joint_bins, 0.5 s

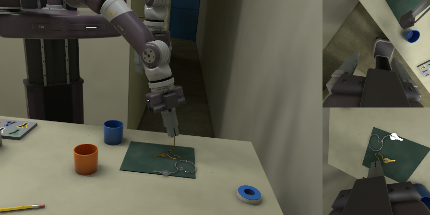R joints -33 82 12 35 1 33 41, 579 149 79, 26 18 -95, -11 -97 -21, 2. L joints 3 19 30 116 0 15 -3, 360 206 207, 0 0 -100, 0 -100 0, 94. Torso joints 895. Camera 1150 -294 431, -77 53 -36, 55 83 7

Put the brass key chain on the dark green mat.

128 165 114 104 129 122 127 11 128 128 128 128 128 128 128 255 128
